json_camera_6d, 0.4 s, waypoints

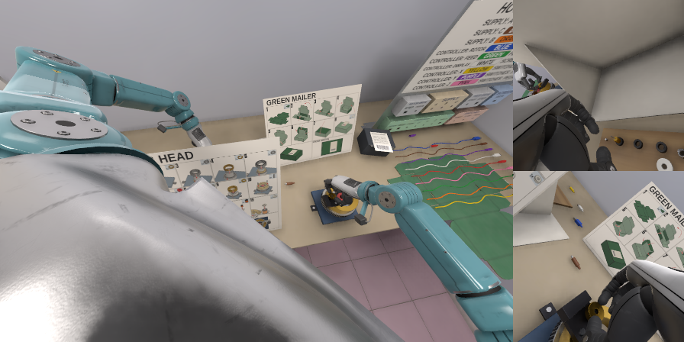R 274 92 618, 0 53 85, -46 -75 47, 9, tips 17 30 106, 18 65 107, 6 44 70. L -201 -54 701, 0 53 85, -75 -56 35, 11, tips 17 -28 107, 18 -66 107, 6 -44 74. Base. Head 39 58. Camera 674, 0 -53 -85
{"right": {"position": [0.274, 0.092, 0.618], "rotation": [-0.888, 0.392, -0.241, -0.460, -0.755, 0.468], "gripper": 0.009, "thumb": [0.017, 0.030, 0.106], "index": [0.018, 0.065, 0.107], "middle": [0.006, 0.044, 0.070]}, "left": {"position": [-0.201, -0.054, 0.701], "rotation": [-0.661, 0.638, -0.395, -0.750, -0.560, 0.351], "gripper": 0.011, "thumb": [0.017, -0.028, 0.107], "index": [0.018, -0.066, 0.107], "middle": [0.006, -0.044, 0.074]}, "base": [0.000, 0.000, 0.000], "head": [0.681, 1.017]}

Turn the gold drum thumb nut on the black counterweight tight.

{"right": {"position": [0.274, 0.093, 0.617], "rotation": [-0.988, 0.135, -0.082, -0.158, -0.839, 0.521], "gripper": 0.000, "thumb": [0.018, 0.037, 0.103], "index": [0.019, 0.058, 0.105], "middle": [0.006, 0.044, 0.070]}, "left": {"position": [-0.201, -0.054, 0.701], "rotation": [-0.661, 0.638, -0.395, -0.750, -0.560, 0.351], "gripper": 0.012, "thumb": [0.017, -0.028, 0.107], "index": [0.018, -0.066, 0.108], "middle": [0.006, -0.044, 0.074]}, "base": [0.000, 0.000, 0.001], "head": [0.680, 1.017]}
